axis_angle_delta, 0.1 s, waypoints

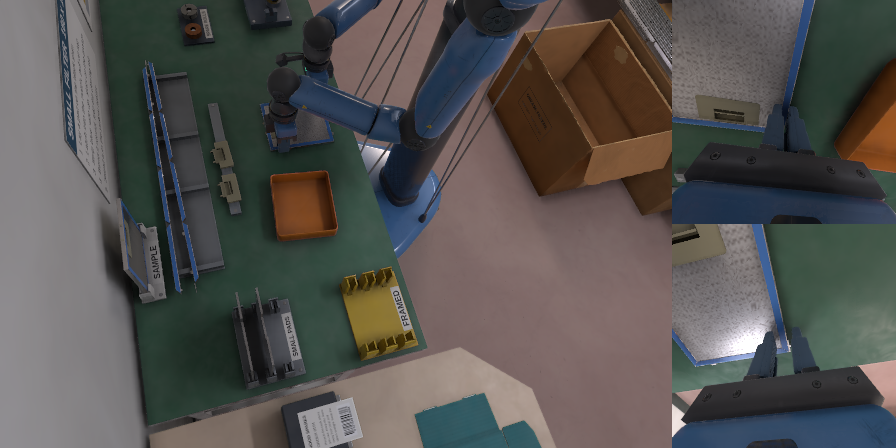R 238 -105 22, -1 0 -100, -11 -99 0, 24. L 367 27 18, 1 5 -100, 11 99 5, 9. Base. Camera 600 696 1082, -24 -35 -90, -93 35 12

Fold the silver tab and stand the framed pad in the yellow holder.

right position: 0.3 -1.7 2.1; rotation: -0.39 -0.49 -0.78 0.3
left position: 0.0 0.1 0.1; rotation: 0.20 0.57 0.79 0.3; gripper: 0.0
base: 0.0 -0.1 0.0
